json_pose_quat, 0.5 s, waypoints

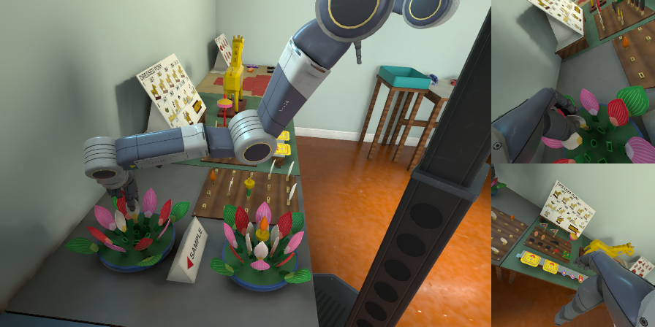R 362 -400 401, 0 0 -100, 91 42 0, 96, tips 15 -12 123, 21 106 124, 4 106 125, -13 107 122, -28 104 102. L 464 447 101, -5 -1 -100, -89 45 4, 0, tips 14 -39 124, 23 -53 126, 6 -55 125, -10 -41 62, -21 -39 56. Base. Camera -132 666 604, 57 -63 -53, -72 -69 5
{"right": {"position": [0.362, -0.400, 0.401], "rotation": [0.001, 0.537, 0.843, -0.001], "gripper": 0.096, "thumb": [0.015, -0.012, 0.123], "index": [0.021, 0.106, 0.124], "middle": [0.004, 0.106, 0.125], "ring": [-0.013, 0.107, 0.122], "little": [-0.028, 0.104, 0.102]}, "left": {"position": [0.464, 0.447, 0.101], "rotation": [0.025, 0.525, -0.850, -0.007], "gripper": 0.000, "thumb": [0.014, -0.039, 0.124], "index": [0.023, -0.053, 0.126], "middle": [0.006, -0.055, 0.125], "ring": [-0.010, -0.041, 0.062], "little": [-0.021, -0.039, 0.056]}, "base": [0.000, 0.000, 0.000]}

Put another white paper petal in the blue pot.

{"left": {"position": [0.461, 0.449, 0.091], "gripper": 0.001, "thumb": [0.015, -0.041, 0.123], "index": [0.024, -0.052, 0.126], "middle": [0.006, -0.054, 0.125], "little": [-0.021, -0.039, 0.057]}}
